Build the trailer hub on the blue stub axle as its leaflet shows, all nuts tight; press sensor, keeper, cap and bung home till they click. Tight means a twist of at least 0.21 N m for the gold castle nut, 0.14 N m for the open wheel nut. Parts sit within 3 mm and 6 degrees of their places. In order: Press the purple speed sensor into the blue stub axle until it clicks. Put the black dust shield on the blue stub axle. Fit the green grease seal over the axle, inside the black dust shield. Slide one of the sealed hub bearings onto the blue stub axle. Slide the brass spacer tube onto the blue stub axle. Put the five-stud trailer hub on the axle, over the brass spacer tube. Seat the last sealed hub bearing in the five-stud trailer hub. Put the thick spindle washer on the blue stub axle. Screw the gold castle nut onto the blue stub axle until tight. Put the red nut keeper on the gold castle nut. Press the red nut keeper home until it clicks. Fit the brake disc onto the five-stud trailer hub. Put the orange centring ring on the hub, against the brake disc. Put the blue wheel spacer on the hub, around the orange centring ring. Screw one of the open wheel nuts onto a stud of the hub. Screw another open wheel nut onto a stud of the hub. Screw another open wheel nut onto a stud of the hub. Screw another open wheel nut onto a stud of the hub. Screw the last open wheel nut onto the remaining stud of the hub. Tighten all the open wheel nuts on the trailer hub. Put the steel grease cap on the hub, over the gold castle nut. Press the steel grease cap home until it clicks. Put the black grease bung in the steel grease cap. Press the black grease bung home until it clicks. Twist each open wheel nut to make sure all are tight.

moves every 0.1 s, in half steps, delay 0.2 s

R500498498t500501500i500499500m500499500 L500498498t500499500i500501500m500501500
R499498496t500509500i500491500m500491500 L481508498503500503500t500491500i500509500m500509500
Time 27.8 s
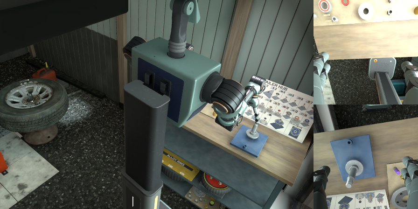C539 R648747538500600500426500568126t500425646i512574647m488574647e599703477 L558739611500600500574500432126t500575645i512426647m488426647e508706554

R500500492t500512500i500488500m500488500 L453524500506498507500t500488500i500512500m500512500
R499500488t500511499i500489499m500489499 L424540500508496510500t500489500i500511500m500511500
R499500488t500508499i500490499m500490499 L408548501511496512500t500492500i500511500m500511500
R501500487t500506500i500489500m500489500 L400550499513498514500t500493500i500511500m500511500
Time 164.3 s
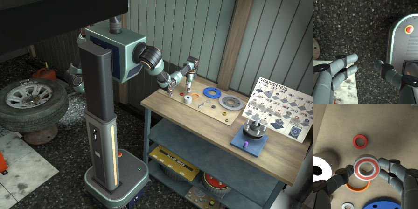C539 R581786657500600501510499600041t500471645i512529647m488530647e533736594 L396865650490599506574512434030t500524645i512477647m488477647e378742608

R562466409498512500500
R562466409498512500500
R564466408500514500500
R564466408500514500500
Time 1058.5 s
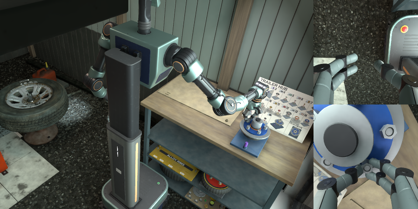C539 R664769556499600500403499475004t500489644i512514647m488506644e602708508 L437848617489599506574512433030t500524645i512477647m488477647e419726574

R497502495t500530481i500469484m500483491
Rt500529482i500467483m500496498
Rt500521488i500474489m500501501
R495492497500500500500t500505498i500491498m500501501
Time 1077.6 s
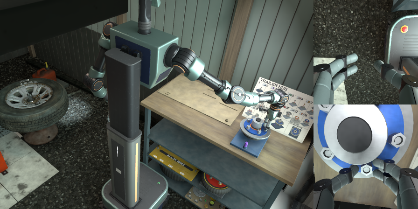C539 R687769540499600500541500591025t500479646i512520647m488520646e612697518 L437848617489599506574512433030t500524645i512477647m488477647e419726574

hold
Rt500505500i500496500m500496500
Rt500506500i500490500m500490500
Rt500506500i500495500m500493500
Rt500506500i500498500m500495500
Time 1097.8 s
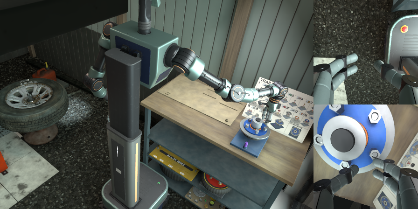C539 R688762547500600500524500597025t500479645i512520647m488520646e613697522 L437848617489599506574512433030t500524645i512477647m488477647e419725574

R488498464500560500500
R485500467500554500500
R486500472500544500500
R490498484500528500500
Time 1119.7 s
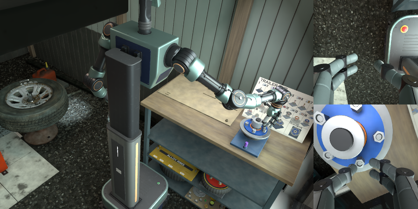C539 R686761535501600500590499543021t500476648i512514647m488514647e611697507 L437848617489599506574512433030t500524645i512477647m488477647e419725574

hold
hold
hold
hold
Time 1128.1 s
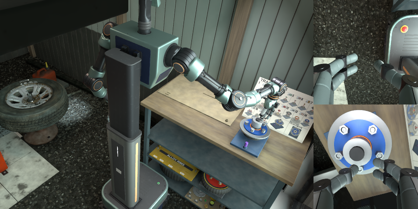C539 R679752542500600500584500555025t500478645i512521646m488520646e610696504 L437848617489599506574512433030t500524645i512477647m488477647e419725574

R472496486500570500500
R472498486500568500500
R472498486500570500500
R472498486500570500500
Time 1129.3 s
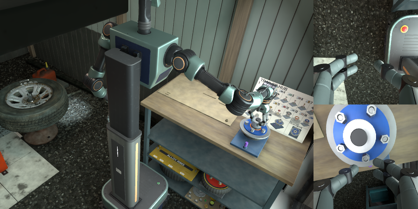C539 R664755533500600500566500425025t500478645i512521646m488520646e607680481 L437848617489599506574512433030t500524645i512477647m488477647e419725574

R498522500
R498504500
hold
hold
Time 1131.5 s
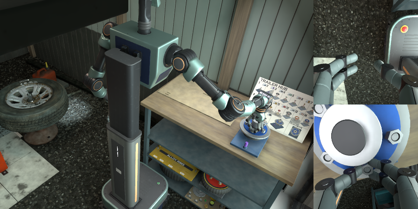C539 R664769534500600500561500421009t500487644i512515645m488512645e602694485 L437848617489599506574512433030t500524645i512477647m488477647e419725574

Rt500523490i500483494m500485493
R498498500500508500500t500504500i500496500m500499500
R498498500500516500500t500505498i500495498m500494498
R498498500500522500500t500519490i500484493m500484493
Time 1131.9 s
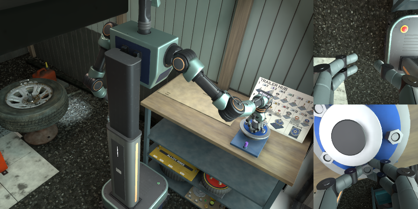C539 R664769534500600500561500420004t500489643i512514645m488508645e602694485 L437848617489599506574512433030t500524645i512477647m488477647e419725574

R498498500500524500500t500530479i500475486m500475485
R498498500500522500500i500475487m500475486
R498498500500522500500
R498498500502524500500
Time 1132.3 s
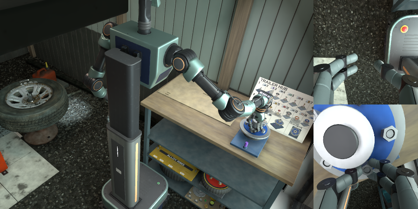C539 R664769534500600499548499412004t500489643i512513645m488508645e602695486 L437848617489599506574512433030t500524645i512477647m488477647e419725574

R498498498502522502500
R498498498502514502500
hold
hold
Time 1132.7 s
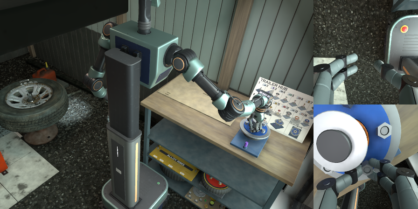C539 R664769534500600499534499406005t500489643i512513646m488509645e602695486 L437848617489599506574512433030t500524645i512477647m488477647e419725574

hold
R498482498t500524486i500481491m500480490
R498466498t500509496i500493497m500493497
R503460497t500499501i500499500m500505501
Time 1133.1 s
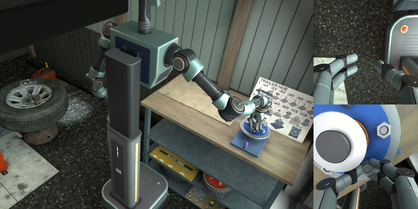C539 R664769534500600500534500406005t500489643i512513646m488508645e602695486 L437848617489599506574512433030t500524645i512477647m488477647e419725574

R505476495m500514505
R504484499t500490504m500513504
Rt500494503
Rt500496502m500504501
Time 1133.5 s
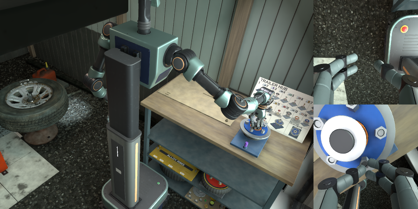C539 R664763533500600500533500406003t500490643i512512645m488508645e604689483 L437848617489599506574512433030t500524645i512477647m488477647e419725574

Ri500501501
hold
Rt500499500
hold
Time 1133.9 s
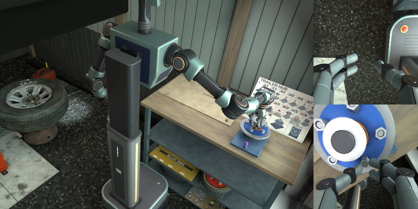C539 R664762534500600500533500406011t500486645i512514646m488513646e605688483 L437848617489599506574512433030t500524645i512477647m488477647e419725574

Rm500501500
hold
R498498500
hold
hold
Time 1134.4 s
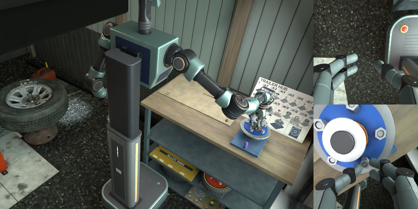C539 R664762534500600500533500406012t500485645i512514647m488514646e605688483 L437848617489599506574512433030t500524645i512477647m488477647e419725574

R498476500t500491500i500509500m500509500
R500456502t500483500i500517500m500517500
R503448505500500498500t500476500i500524500m500524500
R507458513t500479500i500522500m500522500
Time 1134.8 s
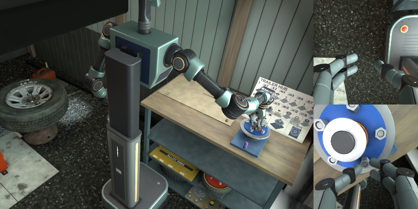C539 R664761534499600500533500406015t500483645i512516647m488516646e605687483 L437848617489599506574512433030t500524645i512477647m488477647e419725574

R515474521m500514500
R522490528
R525498531
R523498532
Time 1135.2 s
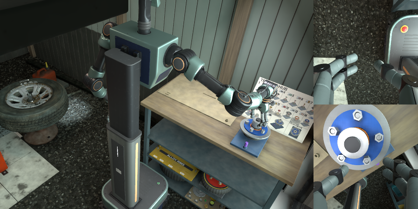C539 R666753536500600500533500406065t500458645i512540647m488540647e607685484 L437848617490599506574512433030t500524645i512477647m488477647e419725574

R521498530
R518498527
R510498516
R503496505
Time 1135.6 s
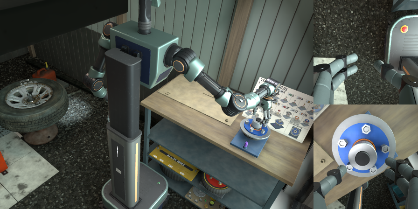C539 R672753543500600500533500406069t500456645i512543647m488542647e608695495 L437848617489599506574512433030t500524645i512477647m488477647e419725574

hold
hold
hold
hold
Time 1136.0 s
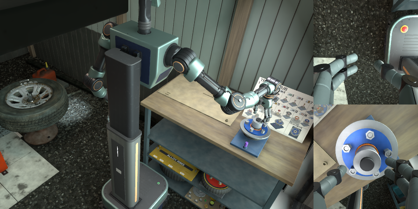C539 R673753545500600500533500406069t500456645i512543647m488542647e608697500 L437848617489599506574512433030t500524645i512477647m488477647e419725574

R498514500
R498528498
R496536499
R498530498
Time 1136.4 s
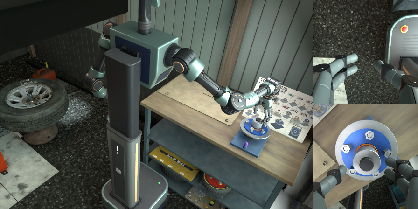C539 R674754545500600500533500406069t500456645i512543647m488542647e608697500 L437848617489599506574512433030t500524645i512477647m488477647e419725574

R498518498
hold
hold
hold
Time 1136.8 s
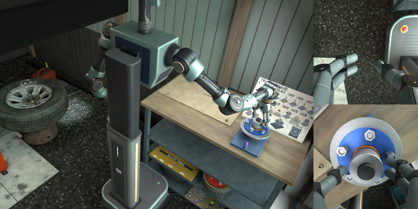C539 R674760544500600500533500406069t500456645i512543647m488542647e607700501 L437848617489599506574512433030t500524645i512477647m488477647e419725574

hold
hold
R496496499
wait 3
Rt500509500i500492500m500492500
R498498500t500512500i500488500m500488500
Rt500512500i500488500m500488500
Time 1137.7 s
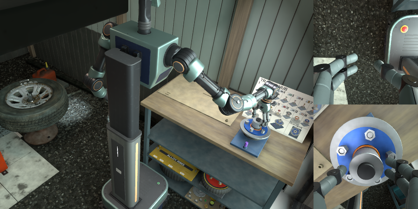C539 R673760544500600500533500406069t500456645i512543647m488542647e607700501 L437848617489599506574512433030t500524645i512477647m488477647e419725574

Rt500501500m500493500
Rt500506499i500496499m500496499
Rt500513497i500492498m500492498
Rt500519495i500489497m500489497
Rt500518496m500488498
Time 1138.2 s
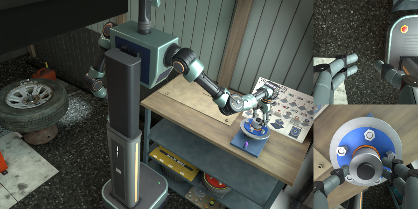C539 R673760544500600500533500406054t500464646i512535647m488535647e607700501 L437848617489599506574512433030t500524645i512477647m488477647e419725574

Rt500518496i500487498m500486498
Ri500486498
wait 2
R498496500500516500500
R498496500500534500500
R498496500500548500500
R498496498500554500500
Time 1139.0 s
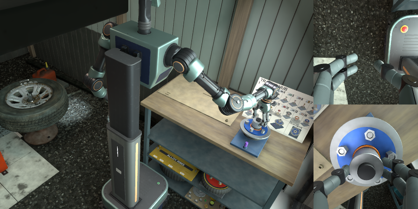C539 R673760545500600500529500404053t500465645i512535647m488535647e607700501 L437848617489599506574512433030t500524645i512477647m488477647e419725574

R498496498500550500500
R498496498500538500500
R498496500500522500500
hold
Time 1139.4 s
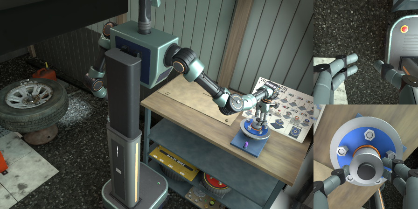C539 R673760545500600500496500400053t500465645i512535647m488535647e607700501 L437848617489599506574512433030t500524645i512477647m488477647e419725574

hold
Rt500513497i500490498m500489498
Rt500504500i500497500m500496500
Rt500499500i500501500m500501500
Rt500498500i500502500m500502500
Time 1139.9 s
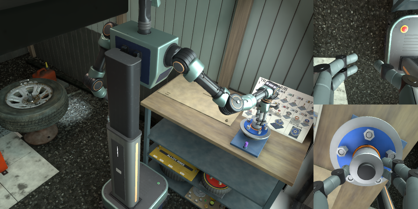C539 R673760545500600500486500401055t500464645i512536647m488536647e607700502 L437848617489599506574512433030t500524645i512477647m488477647e419725574

Rt500497500i500503500m500503500
Rt500496500i500504500m500504500
Rt500496500i500504500m500504500
Ri500502500m500502500
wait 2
R498494498
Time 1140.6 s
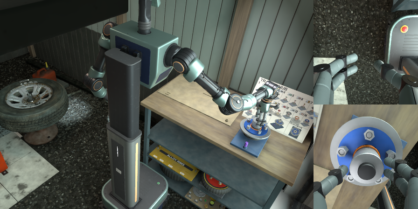C539 R674760545500600500486500401065t500458645i512541647m488541647e607700502 L437848617489599506574512433030t500524645i512477647m488477647e419725574

R498482498
R496466499
R496460501
R498462498
R498478500
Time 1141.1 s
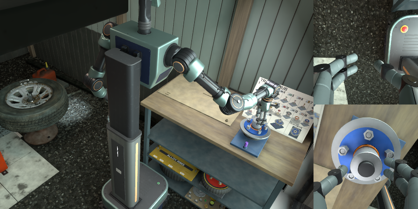C539 R673757545500600500486500401065t500458645i512541647m488541647e607699501 L437848617489599506574512433030t500524645i512477647m488477647e419725574

R498490500
hold
hold
R495478478t500492500i500508500m500508500
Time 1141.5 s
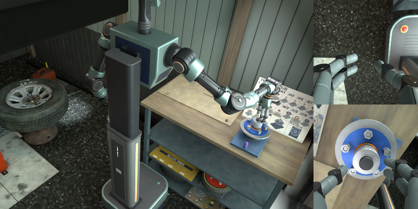C539 R673752545500600500486500401065t500458645i512541647m488541647e608697500 L437848617489599506574512433030t500524645i512477647m488477647e419725574

R493460459t500488500i500512500m500512500
R492446444500500498500t500489500
R490444443
R490452455
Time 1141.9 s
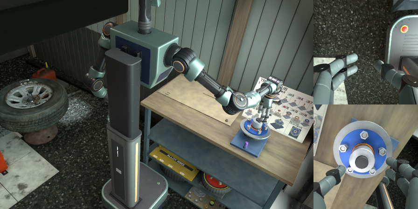C539 R673749541500600500486500401078t500452645i512547647m488547647e609692494 L437848617489599506574512433030t500524645i512477647m488477647e419725574

R492464465
R494472475i500501500m500501500
R496482489
hold
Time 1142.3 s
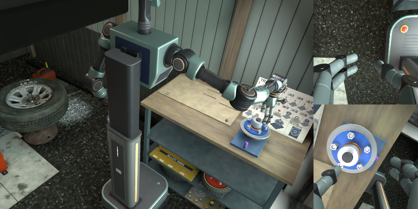C539 R672739531501600500486500401089t500446645i512552647m488552647e610671481 L437848616489599506574512433030t500524645i512477647m488477647e419725574

hold
hold
hold
hold
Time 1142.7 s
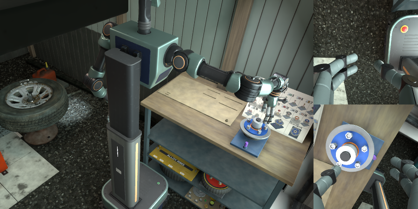C539 R672737529500600500486500401090t500446645i512553647m488553647e612661480 L437848617489599506574512433030t500524645i512477647m488477647e419725574

R498496500
hold
hold
hold
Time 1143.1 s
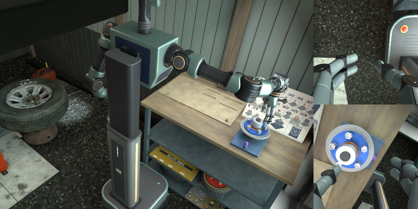C539 R672737529500600500486500401090t500446645i512553647m488553647e611661480 L437848617489599506574512433030t500524645i512477647m488477647e419725574

hold
hold
hold
hold
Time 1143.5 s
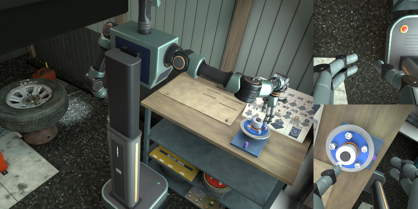C539 R672737529500600500486500401090t500446645i512553647m488553647e611662480 L437848617489599506574512433030t500524645i512477647m488477647e419725574

hold
hold
hold
hold
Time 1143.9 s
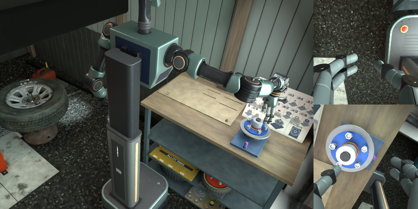C539 R672737529500600500486500401090t500446645i512553647m488553647e611662480 L437848617489599506574512433030t500524645i512477647m488477647e419725574

done
